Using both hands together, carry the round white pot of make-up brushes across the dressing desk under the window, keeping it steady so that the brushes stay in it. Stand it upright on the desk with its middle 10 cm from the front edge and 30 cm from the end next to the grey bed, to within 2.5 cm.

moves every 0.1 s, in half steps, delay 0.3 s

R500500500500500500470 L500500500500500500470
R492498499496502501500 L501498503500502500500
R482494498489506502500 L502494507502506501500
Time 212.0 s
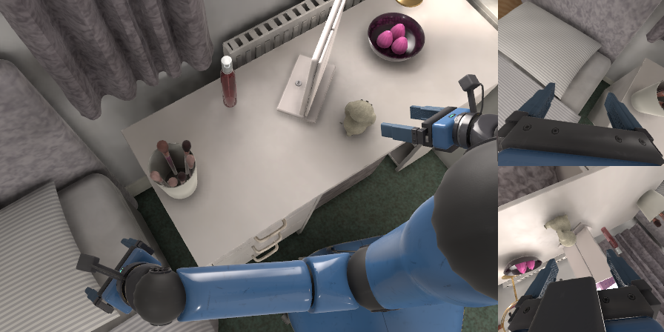C569 R577699353439564546424467444094e670656270 L434700275442577526550508586094e547660267

R468490495482510504500 L504490512504512501500
R452488492473512505500 L507486515504518501500
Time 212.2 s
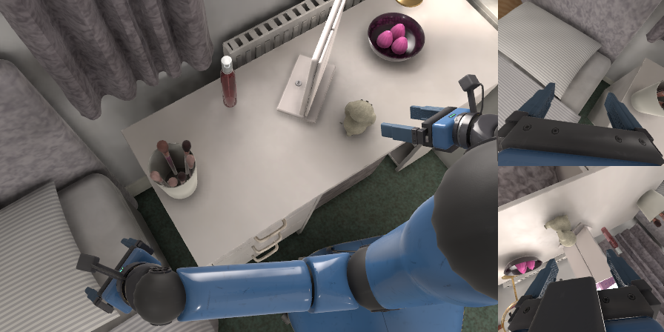C569 R577700352439564546424467444094e670656270 L434700275442577526550508586094e547660267

R444486491468514508500 L509484518504520499500
R444484491466514507500 L508482520506520500500
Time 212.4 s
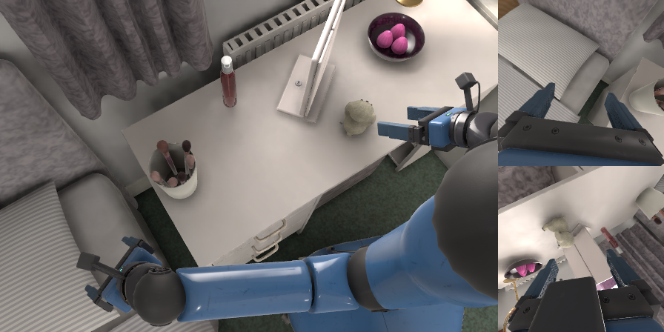C569 R574699352439566544423463448087e669657272 L434700276443577529553507585088e547660267

R444484491466514507500 L508480520506520502500
R444482491468514508500 L509480518506520502500
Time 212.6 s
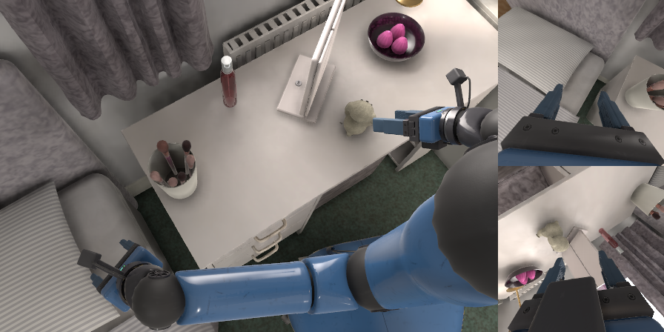C569 R568697351440569540421456457064e666658276 L435698278445576534559506581064e547660267

R444482491468514506500 L509482518506520500500
R444480491468514506500 L509482518506520500500
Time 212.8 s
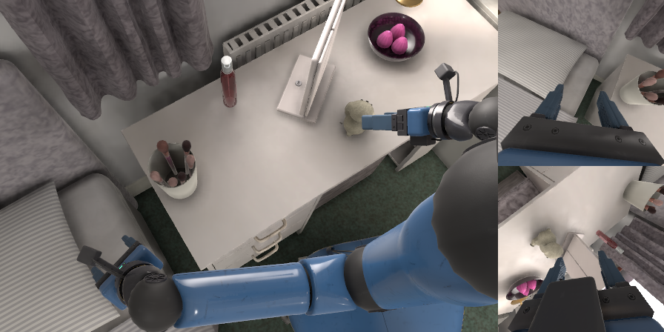C569 R562696350440572534420449467064e662659280 L436696280448575540565505576064e546660267

R444480491466514507500 L510482519506520500500
R444480491466514507500 L510480519504520501500
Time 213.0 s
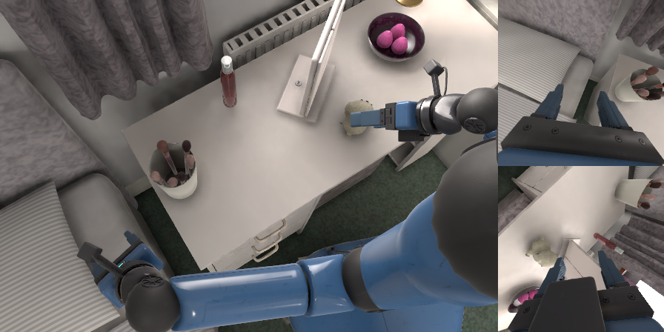C569 R556694349439574528420443479064e657660284 L437694282450574545570504571064e545660267

R444480491468516508500 L510480519504520501500
R444480491468516508500 L510480519506518500500
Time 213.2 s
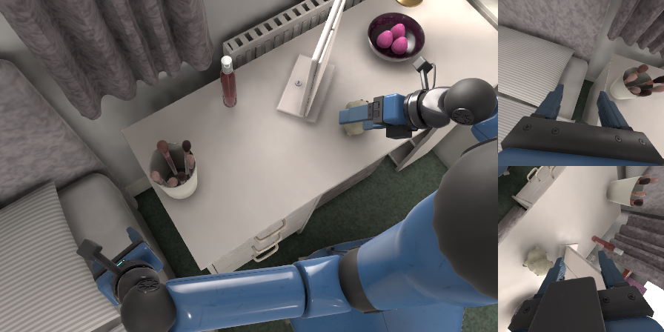C569 R550692348439576522421440490064e651660289 L438692284454573551575502566064e544660267

R444480491468514508500 L509480518506518500500
R442478490468514506500 L509480518506520500500
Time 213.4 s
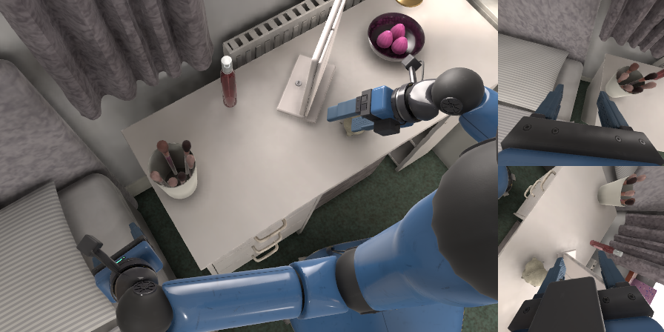C569 R543690347438577516422437503064e646660292 L439690287457572555580502560064e542660267

R442478490468514506500 L509482518506520502500
R444480491468514508500 L511482517506520502500
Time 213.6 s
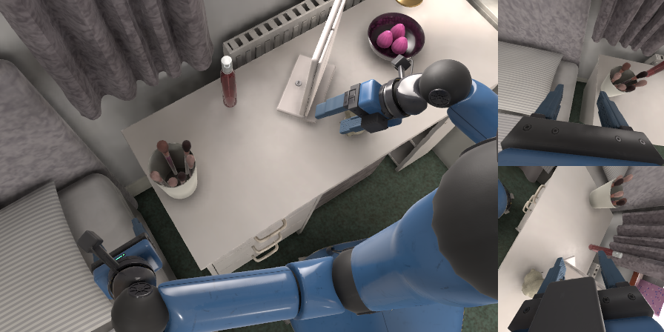C569 R537687346437577510425436516064e640659296 L440688289461571559584501554064e541660266

R444480491468514508500 L511482517504520499500
R444480491468514508500 L510482519504520499500
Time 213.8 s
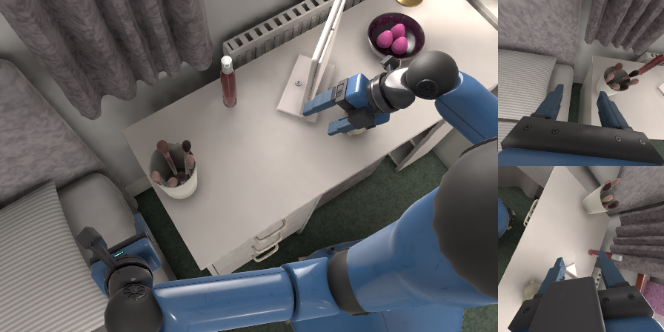C569 R531685345435576504427437528064e635658299 L441685291466569564588500547064e539660266

R443480493468516508500 L510482519506520500500
R443480493466516507500 L511482517506520502500
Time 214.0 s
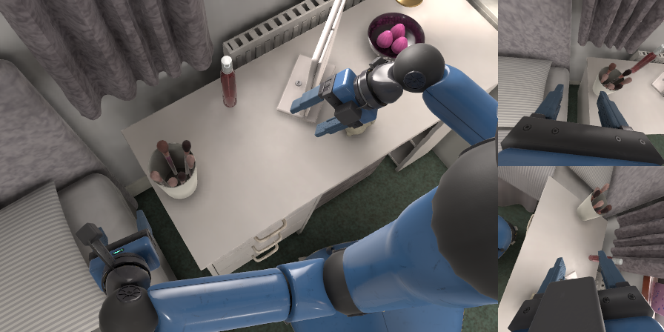C569 R524683344433575498431439539064e630657302 L442684292471568567591499541064e538660266

R444482491468514508500 L509482516506520502500
R444482491468514508500 L510484519506520500500
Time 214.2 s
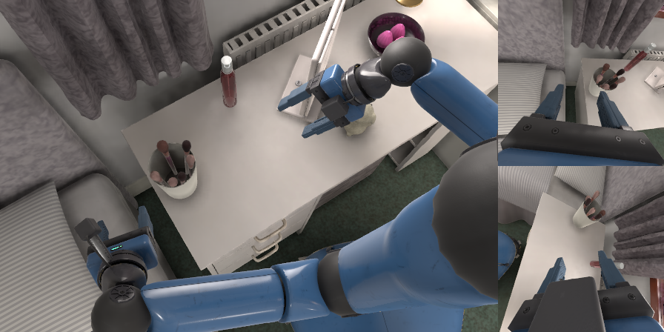C569 R518681343431572493435443551064e626655305 L444682295476567571594499533064e535659265

R445482489468514508500 L511486517504520499500
R444484491468516508500 L509486516504520501500
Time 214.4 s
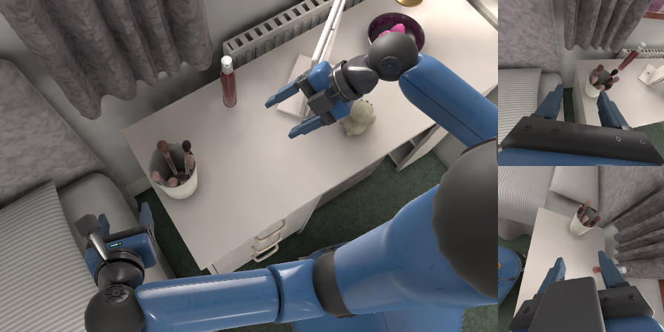C569 R512679343429569488440449562064e621653307 L445680296481565574596499526064e534659265

R444486491468516506500 L511486517506520500500
R444486491468514506500 L511486517506520500500
